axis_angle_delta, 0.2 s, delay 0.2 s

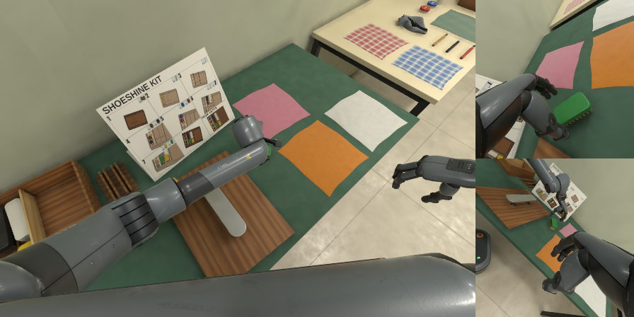R 303 -463 224, 1 0 -100, 71 71 0, 51, tips 17 12 124, 27 80 125, 6 80 125, -13 40 66. L 587 -114 78, 0 0 -100, -96 28 0, 74, tips 17 -1 124, 28 -90 125, 6 -92 125, -13 -40 66. Base. Head -6 58. Camera 118 -7 744, 52 -5 -85, -10 -100 0

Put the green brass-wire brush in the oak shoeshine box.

right position: 0.0 0.0 0.0; gripper: 5.1; thumb: 0.0 0.0 0.0; index: 0.0 0.0 0.0; middle: 0.0 0.0 0.0; ring: 0.0 0.0 0.0
left position: 0.1 -0.3 -2.7; rotation: -0.04 -0.02 -1.00 0.6; gripper: 5.4; thumb: 0.0 -1.0 -0.1; index: 0.0 0.4 0.0; middle: 0.0 0.6 -0.1; ring: 0.0 0.0 -0.1
base: 0.0 0.0 0.0
head: 0.2 0.0
